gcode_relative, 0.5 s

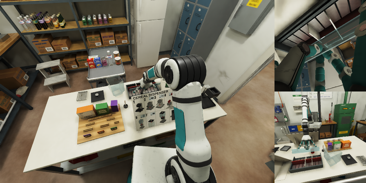R 695 176 148, 44 11 -89, 84 31 45, 1, tips 0 -7 146, 100 -33 140, 6 7 146, -6 7 145, -100 -33 140. Base. Camera 21 193 854, 65 4 -76, 7 -100 0

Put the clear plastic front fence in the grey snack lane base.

G91 G1 X-1.3 Y-0.1 Z-34.6 A-0.9 B2.4 C1.3 S0.0
